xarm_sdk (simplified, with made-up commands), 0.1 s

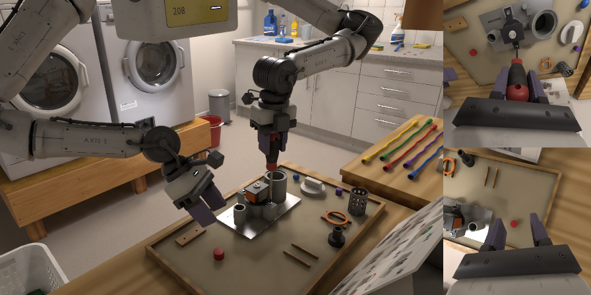R 348 -224 163, 55 25 -80, 42 -91 0, 46. L 337 -11 232, -1 0 -100, 41 91 0, 32. Base. Camera 761 -579 570, -65 62 -43, 70 71 -4
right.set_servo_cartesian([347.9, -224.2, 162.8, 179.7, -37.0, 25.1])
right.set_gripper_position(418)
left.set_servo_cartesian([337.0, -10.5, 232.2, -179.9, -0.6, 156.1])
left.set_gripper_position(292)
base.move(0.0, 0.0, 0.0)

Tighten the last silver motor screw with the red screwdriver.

right.set_servo_cartesian([347.6, -224.9, 163.2, 179.7, -36.9, 25.1])
left.set_servo_cartesian([337.5, -9.9, 229.2, -180.0, 0.0, 126.6])
left.set_gripper_position(0)
base.move(0.0, 0.1, 0.0)
